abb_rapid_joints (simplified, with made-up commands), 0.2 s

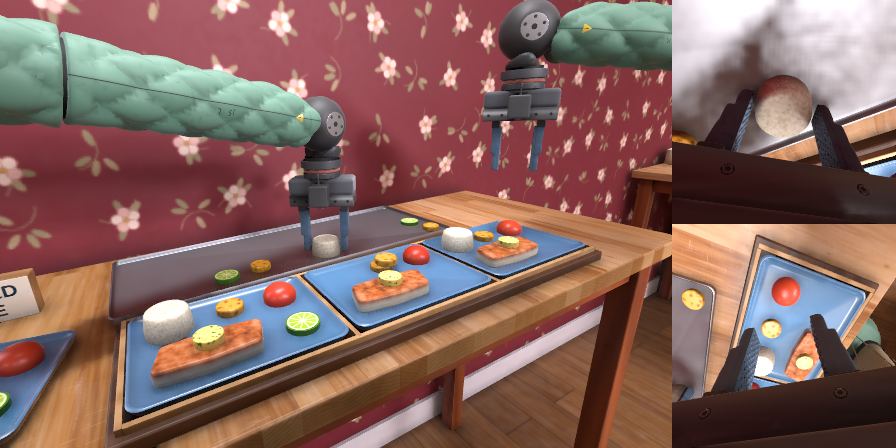R joints 134 76 -117 122 -74 98 -78, 585 -447 1012, 0 0 -100, -85 -53 0, 49. L joints 106 14 -104 95 -75 79 -141, 734 -142 886, 0 0 -100, -63 -78 0, 56. Torso joints 495. Camera 194 133 1115, 83 -46 -31, -50 -87 -5
T_ROB_R: MoveAbsJ [133.8,76.4,-116.9,121.7,-73.8,98.2,-77.6], v10, fine, tool0;
T_ROB_R: g_MoveTo 48.8;
T_ROB_L: MoveAbsJ [106.0,13.7,-103.5,94.6,-75.3,79.3,-141.1], v10, fine, tool0;
T_ROB_L: g_MoveTo 56.4;
Set_torso [494.6];

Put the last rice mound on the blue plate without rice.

T_ROB_L: g_MoveTo 45.8;
